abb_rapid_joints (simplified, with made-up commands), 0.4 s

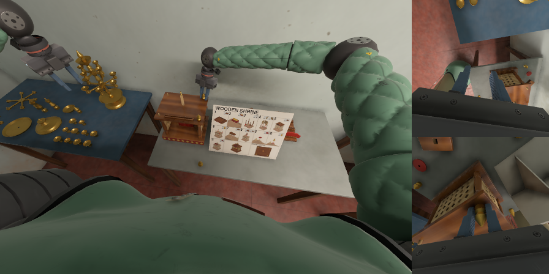R joints 86 16 -103 87 -76 74 90, 733 124 1021, -27 11 -96, -38 -92 0, 22. L joints 116 99 -107 124 91 -99 -86, 498 606 1232, 0 0 -100, 93 -38 1, 40. Torso joints 845. Base. Head 9 59. Camera 127 17 1589, 51 8 -86, 16 -99 0
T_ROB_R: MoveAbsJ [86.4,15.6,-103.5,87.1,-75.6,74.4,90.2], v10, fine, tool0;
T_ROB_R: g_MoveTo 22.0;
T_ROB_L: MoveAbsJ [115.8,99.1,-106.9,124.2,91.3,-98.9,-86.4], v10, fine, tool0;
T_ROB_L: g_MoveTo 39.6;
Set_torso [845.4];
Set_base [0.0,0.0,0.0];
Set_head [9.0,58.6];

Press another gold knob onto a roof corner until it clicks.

T_ROB_R: MoveAbsJ [86.5,15.7,-103.5,87.4,-75.6,74.4,90.5], v10, fine, tool0;
T_ROB_R: g_MoveTo 0.0;
T_ROB_L: MoveAbsJ [115.9,99.2,-106.7,124.4,91.4,-99.0,-86.3], v10, fine, tool0;
